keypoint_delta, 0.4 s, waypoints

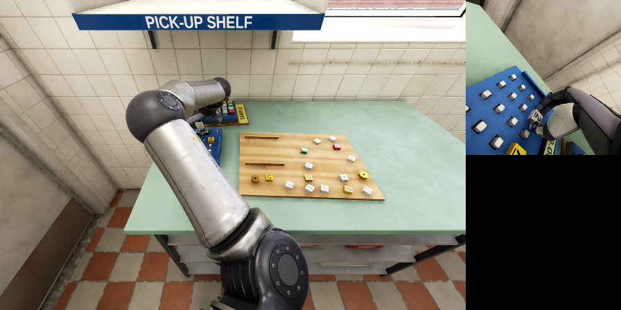R -137 419 515, 0 100 0, -100 0 3, 19, tips 12 22 104, 20 54 105, 5 54 105, -8 35 47. Base. Head -67 45. Camera 463, 0 70 71, 100 0 0

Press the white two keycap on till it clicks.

R500495500511500500489500500t500496500i500507500m500507500r500498505
